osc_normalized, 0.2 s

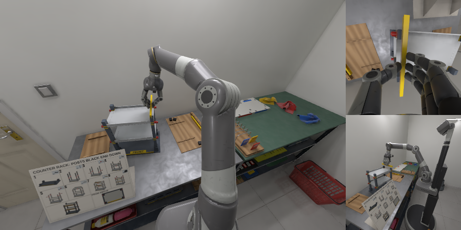R 663 132 390, 2 22 -98, 10 97 22, 6, tips 0 -16 175, 30 14 178, 0 14 178, -30 14 178. Base. Camera 23 138 806, 75 -17 -64, -22 -97 0

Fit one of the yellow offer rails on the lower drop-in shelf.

[-0.020, 0.004, 0.028, -0.014, 0.003, -0.021, 1.00, 0.000, 0.000, 0.000, 0.000, 0.000, 0.000, 0.000, 0.000, 0.000, 0.000, 0.000, 0.000, 0.000, 0.000, 0.000]
